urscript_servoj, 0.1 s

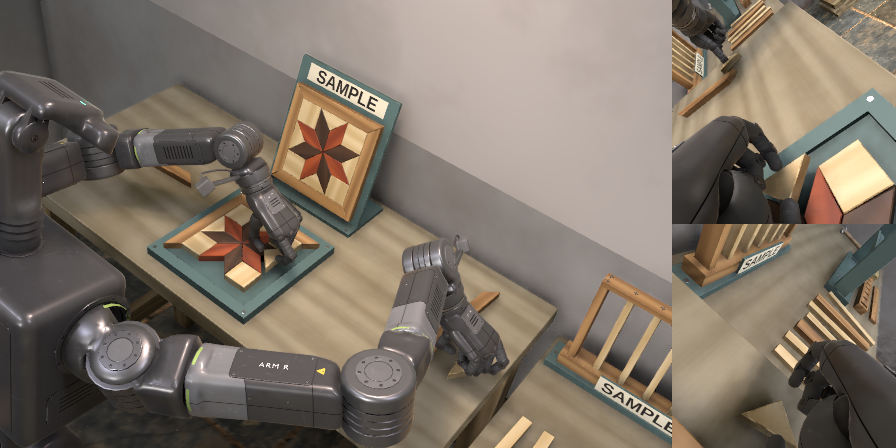R joints 118 63 -112 88 -118 93 -74, 541 -506 23, 0 1 -100, 15 -99 -1, 31, tips 16 15 108, 16 78 108, 6 44 74, -10 40 66, -21 39 59. L joints 85 10 -65 87 84 -76 -19, 481 -104 42, 0 1 -100, 0 100 1, 17, tips 17 -25 107, 17 -68 108, 7 -45 63, -10 -42 56, -22 -42 51. Torso joints 166. Base. Camera -311 -770 1074, 62 41 -67, 63 -77 10
servoj([2.0520, 1.0970, -1.9598, 1.5412, -2.0528, 1.6241, -1.2858]) # right
rq_move(173) # right
set_thumb([0.016, 0.015, 0.108]) # right
set_index([0.016, 0.078, 0.108]) # right
set_middle([0.006, 0.044, 0.074]) # right
set_ring([-0.010, 0.040, 0.066]) # right
set_little([-0.021, 0.039, 0.059]) # right
servoj([1.4906, 0.1773, -1.1276, 1.5218, 1.4745, -1.3301, -0.3260]) # left
rq_move(210) # left
set_thumb([0.017, -0.025, 0.107]) # left
set_index([0.017, -0.068, 0.108]) # left
set_middle([0.007, -0.045, 0.063]) # left
set_ring([-0.010, -0.042, 0.056]) # left
set_little([-0.022, -0.042, 0.051]) # left
set_torso([0.166])
set_base([0.000, 0.000, 0.0000])

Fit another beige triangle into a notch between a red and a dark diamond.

servoj([2.0305, 1.0935, -1.9636, 1.5414, -2.0589, 1.6073, -1.2688]) # right
rq_move(184) # right
set_thumb([0.016, 0.018, 0.108]) # right
set_index([0.016, 0.075, 0.108]) # right
set_ring([-0.010, 0.041, 0.065]) # right
set_little([-0.022, 0.039, 0.060]) # right
servoj([1.4766, 0.1854, -1.1240, 1.5164, 1.4859, -1.3280, -0.3493]) # left
rq_move(250) # left
set_thumb([0.017, -0.033, 0.104]) # left
set_index([0.018, -0.061, 0.105]) # left
set_middle([0.007, -0.044, 0.063]) # left
set_little([-0.022, -0.042, 0.050]) # left
